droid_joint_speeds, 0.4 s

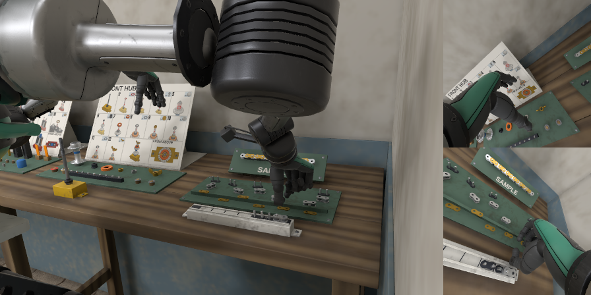R joints 43 88 -63 111 51 -39 48, 458 -413 41, -1 0 -100, 99 -11 -1, 8, tips 17 31 106, 18 63 107, 7 44 73, -10 39 64, -22 39 58. L joints 58 3 -34 88 12 -100 34, 589 24 223, 0 0 -100, -100 0 0, 96, tips 15 12 123, 21 -106 124, 4 -106 125, -13 -107 122, -28 -104 102. Torso joints 284. Base. Camera -210 -598 370, 86 43 -28, 43 -90 -6

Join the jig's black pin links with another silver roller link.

[0.34, -0.46, -0.08, -0.75, 0.15, -0.18, -0.22, 0.92, 0.000, 0.000, 0.000, 0.000, 0.000, 0.000, 0.000, 0.000, 0.000, 0.000, 0.002, 0.004, 0.000, 0.000, 0.000, -0.01, 0.00, 0.00, 0.00, 0.00, 0.01, 0.00, 0.00, 0.000, 0.000, 0.000, 0.000, 0.000, 0.000, 0.000, 0.000, 0.000, 0.000, 0.000, 0.000, 0.000, 0.000, 0.000, 0.003, 0.000, 0.000, 0.000]
